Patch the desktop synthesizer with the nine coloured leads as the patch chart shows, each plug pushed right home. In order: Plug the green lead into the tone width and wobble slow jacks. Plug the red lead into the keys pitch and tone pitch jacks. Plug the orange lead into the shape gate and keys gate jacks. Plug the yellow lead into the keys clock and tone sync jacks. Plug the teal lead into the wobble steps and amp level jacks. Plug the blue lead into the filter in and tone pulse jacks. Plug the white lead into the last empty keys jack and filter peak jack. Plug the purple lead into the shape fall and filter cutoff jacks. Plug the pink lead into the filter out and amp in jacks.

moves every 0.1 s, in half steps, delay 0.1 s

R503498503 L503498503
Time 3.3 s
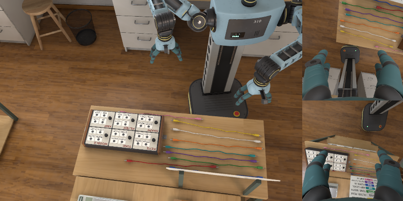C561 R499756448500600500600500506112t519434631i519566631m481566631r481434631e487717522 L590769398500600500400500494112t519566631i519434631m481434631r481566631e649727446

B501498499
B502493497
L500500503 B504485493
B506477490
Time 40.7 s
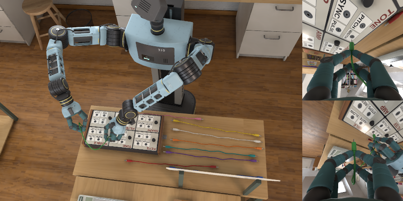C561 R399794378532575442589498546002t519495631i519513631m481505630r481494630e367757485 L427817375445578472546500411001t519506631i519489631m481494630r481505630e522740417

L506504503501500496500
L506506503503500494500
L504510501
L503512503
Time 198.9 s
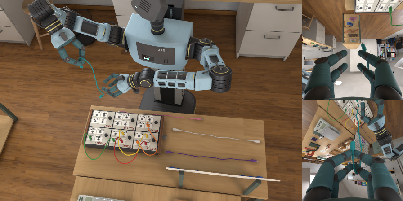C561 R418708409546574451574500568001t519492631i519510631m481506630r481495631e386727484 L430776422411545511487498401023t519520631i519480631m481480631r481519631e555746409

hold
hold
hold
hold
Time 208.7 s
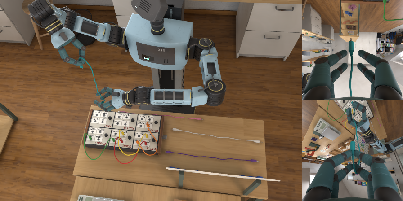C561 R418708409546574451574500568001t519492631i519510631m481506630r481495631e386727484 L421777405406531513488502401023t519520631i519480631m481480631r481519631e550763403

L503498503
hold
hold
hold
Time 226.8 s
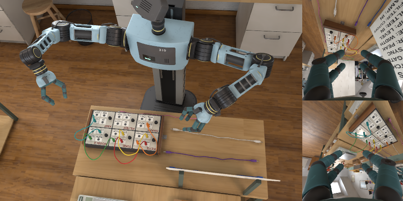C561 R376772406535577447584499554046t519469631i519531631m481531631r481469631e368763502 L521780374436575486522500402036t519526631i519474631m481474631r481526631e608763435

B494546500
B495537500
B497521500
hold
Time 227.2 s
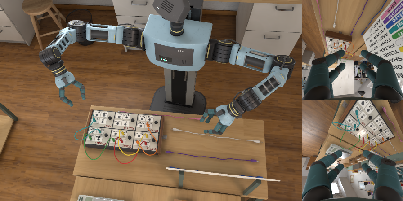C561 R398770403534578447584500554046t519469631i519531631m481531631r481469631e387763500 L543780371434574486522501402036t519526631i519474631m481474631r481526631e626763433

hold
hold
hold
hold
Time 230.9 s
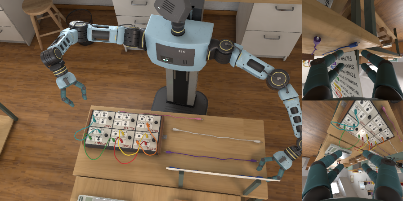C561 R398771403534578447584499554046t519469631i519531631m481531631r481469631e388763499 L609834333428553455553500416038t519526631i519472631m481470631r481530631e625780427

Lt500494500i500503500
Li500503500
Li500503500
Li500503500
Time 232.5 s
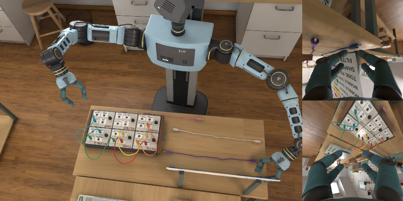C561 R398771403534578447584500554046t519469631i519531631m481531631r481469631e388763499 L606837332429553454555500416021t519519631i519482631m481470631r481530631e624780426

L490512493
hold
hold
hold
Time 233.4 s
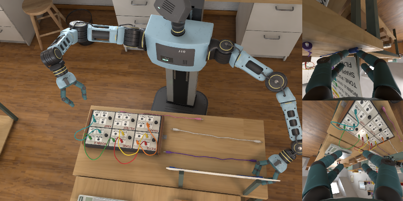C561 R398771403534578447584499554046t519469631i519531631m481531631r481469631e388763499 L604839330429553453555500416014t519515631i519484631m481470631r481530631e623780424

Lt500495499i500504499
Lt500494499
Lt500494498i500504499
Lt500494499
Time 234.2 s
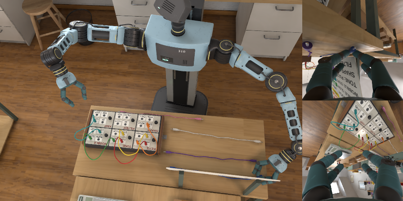C561 R398771403534578447584499554046t519469631i519531631m481531631r481469631e388763499 L604839330429553453555500416005t518506630i519485631m481470631r481530631e623780424

hold
hold
hold
L501500511
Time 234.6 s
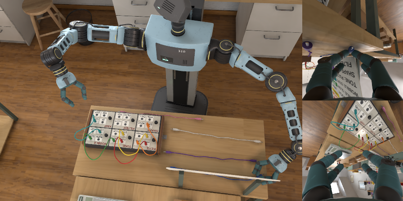C561 R398771403534578447584499554046t519469631i519531631m481531631r481469631e388763499 L604839330429553453555500416004t519505630i519484632m481470631r481530631e623780424

L501500523
L504500534
L505500539
L506500538
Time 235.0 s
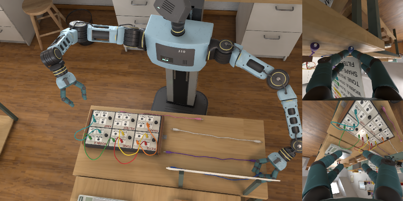C561 R398771403534578447584499554046t519469631i519531631m481531631r481469631e388763499 L605839334429553453555500416004t519504629i519484632m481470631r481530631e627779429

L506500532
hold
L502500513
hold
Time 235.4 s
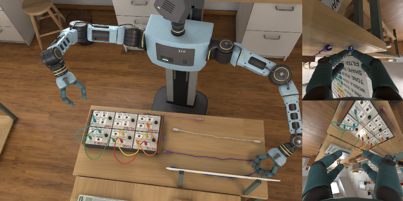C561 R398771403534578447584499554046t519469631i519531631m481531631r481469631e388763499 L605839338429553453555500417004t519504629i519484632m481470631r481530631e629779432

hold
hold
Lt500501500i500503499
Lt500501500i500499500
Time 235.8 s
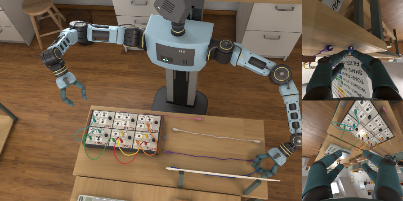C561 R398771403534578447584499554046t519469631i519531631m481531631r481469631e388763499 L605839338429553453555500416004t519504629i519484632m481470631r481530631e629779433

Lt500502500i500498500m500498500r500502500
L500496503t500503500i500495500m500495500r500505500
L501482501t500517501i500487500m500489500r500511500
L501466501501500496500t500526500i500487499
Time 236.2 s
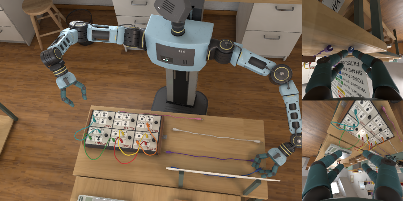C561 R398771403534578447584499554046t519469631i519531631m481531631r481469631e388763499 L605839338429553453555500416010t519508630i519481632m481468631r481532631e629779433

L501466501506504487500t500520501m500496500r500504500
L501476501510508477500t500509500m500503500r500498500
L500488500514510470500i500499500m500507500r500493500
L501494499517512464500m500508500r500492500
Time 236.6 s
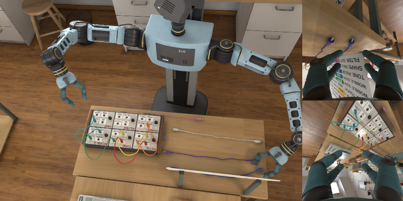C561 R398771403534578447584500554046t519469631i519531631m481531631r481469631e388763499 L606834339433560457553499415044t519530631i519470631m481463631r481538631e630777434

L504496498518512462500
L504498498519514461500r500496500
L504498498518512460500
L503500500519512458500
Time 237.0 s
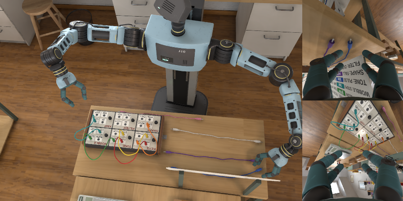C561 R398771403534578447584500554046t519469631i519531631m481531631r481469631e388763499 L606835338444577469546497411043t519530631i519470631m481469631r481531631e628774430

L503500500519512458500
L503500500519514458500
L503500500518514460500e467490459
L503500500518514460500
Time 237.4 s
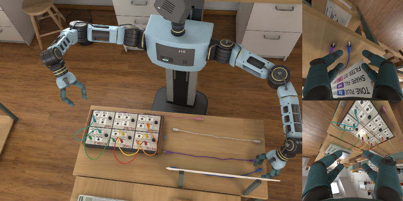C561 R398771403534578447584500554046t519469631i519531631m481531631r481469631e388763499 L608835338462591482539497408043t519530631i519470631m481470631r481530631e623771424

L503500500518512462500
L501500501517510467500
L501500501513508474500
L500500503509506478500
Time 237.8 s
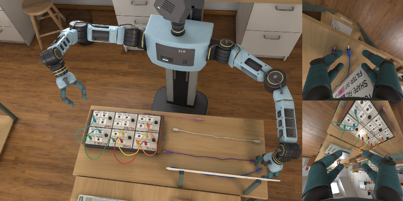C561 R398771403534578447584499554046t519469631i519531631m481531631r481469631e388763500 L608836338482598494531500405043t519530631i519470631m481470631r481530631e617769417

hold
hold
hold
hold
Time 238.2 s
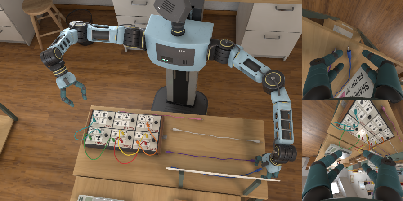C561 R398771403534578447584499554046t519469631i519531631m481531631r481469631e388763500 L609836338488599496530500405043t519530631i519470631m481470631r481530631e615768416

L499498507500496500500
L498496514500492500500
L497494519500488500500
L497494519500488500500e516502515
L498496514e510506507
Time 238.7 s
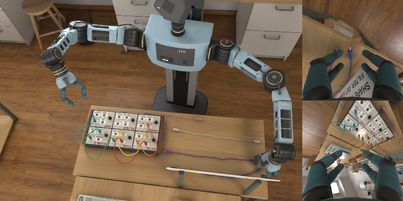C561 R398771403534578447584499554046t519469631i519531631m481531631r481469631e388763500 L608835340488599495534500406043t519530631i519470631m481470631r481530631e618768419

L498498509e506508505
hold
hold
hold
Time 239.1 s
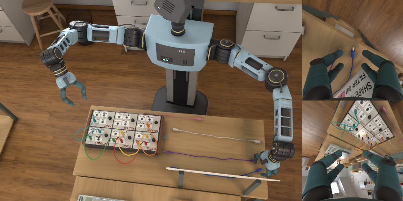C561 R398771403534578447584499554046t519469631i519531631m481531631r481469631e388763499 L608835341488599495537500407043t519530631i519470631m481470631r481530631e619769420

hold
Lt500497502i500502501
hold
Li500503501
Lt500495500i500503500
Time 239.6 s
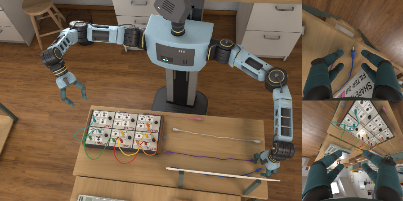C561 R398771403534578447584499554046t519469631i519531631m481531631r481469631e388763500 L608835341488599495537500407039t519527632i519472632m481470631r481530631e619769420

Lt500494500i500504500
Lt500494500i500504500
Lt500494500i500504500
Lt500494500i500504500
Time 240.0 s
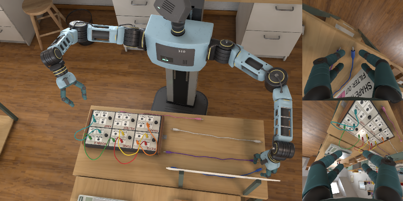C561 R398771403534578447584499554046t519469631i519531631m481531631r481469631e388763500 L608835341488599495537500407028t519520632i519476632m481470631r481530631e619769420

Lt500494499i500504500
Lt500493499i500504500
Lt500493499i500504500
Lt500494499i500504499
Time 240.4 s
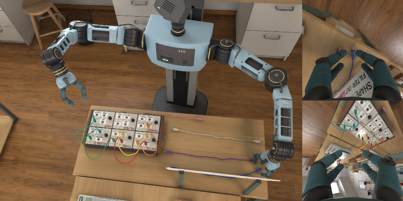C561 R398771403534578447584499554046t519469631i519531631m481531631r481469631e388763500 L608835341488599495537500407017t519513632i519480632m481470631r481530631e619769420

Lt500494498i500505499
Lt500495499
L501504501500498500500t500496501i500506500m500505500r500495500
L501516501t500497501i500505500
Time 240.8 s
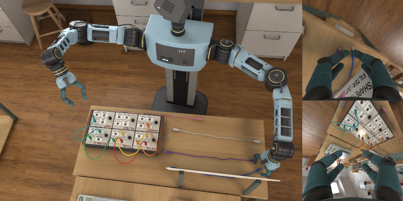C561 R398771403534578447584499554046t519469631i519531631m481531631r481469631e388763500 L608835341488599495537500407005t519506630i519485631m481470631r481530631e619769420

L500528503i500505500m500505500r500495500
L500532503i500505500m500505500r500495500
L500530503i500505500m500505500r500495500
L500524503i500506500m500505500r500495500
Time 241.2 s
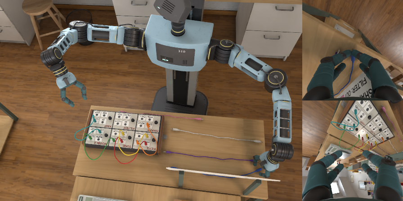C561 R398771403534578447584499554046t519469631i519531631m481531631r481469631e388763500 L608839341488599496537500407000t519504631i519490632m481476631r481524631e619770419

L500516503m500505500r500495500
Li500505499m500505500r500495500
Lm500505500r500495500
Li500501499m500505500r500495500
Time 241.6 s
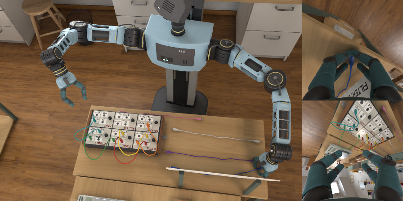C561 R398771403534578447584499554046t519469631i519531631m481531631r481469631e388763500 L608842341488599495537500407000t519504631i519494632m481481631r481518631e618771419

Lm500505500r500495500
Lm500505500r500495500
Lm500505500r500495500
Lm500505500r500495500
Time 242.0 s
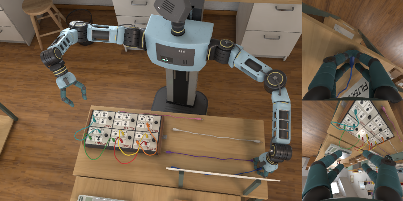C561 R398771403534578447584499554046t519469631i519531631m481531631r481469631e388763500 L608842341488599495537500407000t519504631i519495631m481487631r481513631e618771419

Lm500501500r500495500
Lm500502500r500499500
Lt500496498i500506498m500507497r500494497
Lt500494497i500508496m500510495r500492496
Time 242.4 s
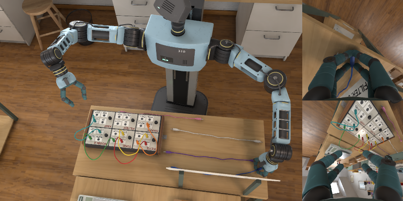C561 R398771403534578447584499554046t519469631i519531631m481531631r481469631e388763500 L608842341488599495537500407000t519504631i519495631m481489632r481510632e618771419

Lm500509496
Lt500494497i500509496m500509496r500492496
Lt500493497i500511495m500510496r500490496
hold
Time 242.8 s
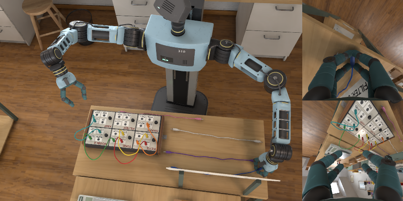C561 R398771403534578447584499554046t519469631i519531631m481531631r481469631e388763500 L608842341488599495537500407000t519503631i519494631m481490631r481509631e618771419

Lt500501499i500503498m500503498r500497498
Lt500515500i500488500m500490500r500511500
Lt500525500i500477500m500481500r500520500
Lt500523501i500476501m500481501r500520501
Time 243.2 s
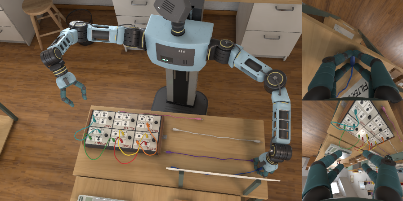C561 R398771403534578447584499554046t519469631i519531631m481531631r481469631e388763500 L608842341488599495537500407005t519511631i519490631m481486630r481513631e618771419

Lr500513500
Lm500494500
hold
hold
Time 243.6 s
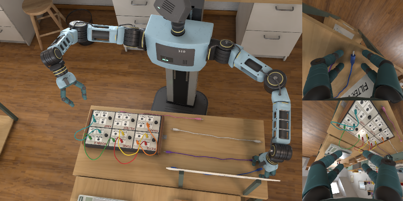C561 R398771403534578447584499554046t519469631i519531631m481531631r481469631e388763500 L608842341488599495537500407042t519529631i519471631m481470631r481530631e618771419

L500498503
L502494504
L502482504
L500466503
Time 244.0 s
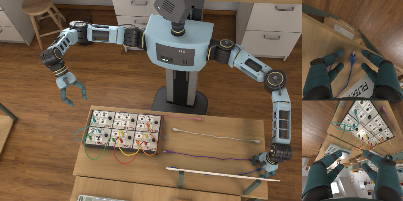C561 R398771403534578447584499554046t519469631i519531631m481531631r481469631e388763500 L608842341488599495537500407043t519530631i519470631m481470631r481530631e618771419

L499458501
L499460501
L501472501
hold
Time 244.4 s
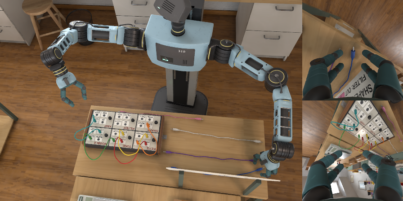C561 R398771403534578447584499554046t519469631i519531631m481531631r481469631e388763500 L608835341488599495537500407043t519530631i519470631m481470631r481530631e619769420

L501494501
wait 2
Lt500496501i500502501
Lt500497501i500503501
Lt500496501
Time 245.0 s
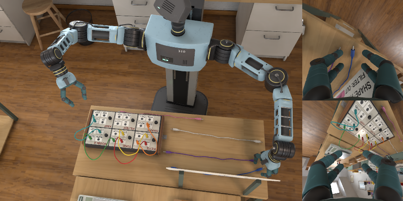C561 R398771403534578447584499554046t519469631i519531631m481531631r481469631e388763500 L608835341488599495537500407043t519529632i519470631m481470631r481530631e619769420

Lt500495500i500504500
Lt500494500i500504500
Lt500494500i500504500
Lt500494500i500504500
